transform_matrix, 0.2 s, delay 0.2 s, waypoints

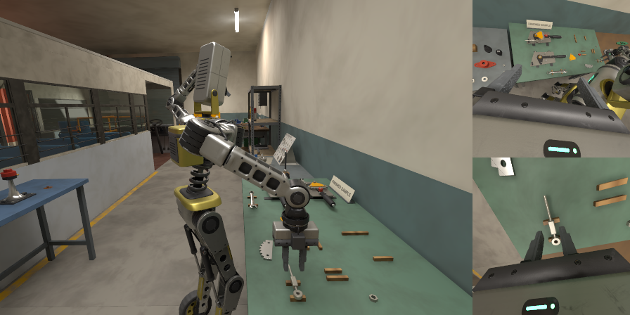R 26 -601 67, 0 0 -100, 86 -51 0, 31. L 256 236 572, 37 -61 -70, -77 -62 14, 110. Base. Camera -369 -999 495, 48 85 -22, 87 -49 -2
right matrix: 0.507 0.862 -0.001 0.026 0.862 -0.507 -0.004 -0.601 -0.004 0.001 -1.000 0.067; gripper: 0.031
left matrix: 0.515 -0.773 0.370 0.256 -0.489 -0.619 -0.615 0.236 0.704 0.136 -0.697 0.572; gripper: 0.110
base: 0.000 0.000 0.000

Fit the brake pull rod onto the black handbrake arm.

right matrix: 0.507 0.862 -0.002 0.027 0.862 -0.507 -0.006 -0.602 -0.006 0.001 -1.000 0.030
left matrix: 0.515 -0.774 0.370 0.257 -0.489 -0.619 -0.614 0.236 0.704 0.135 -0.697 0.572
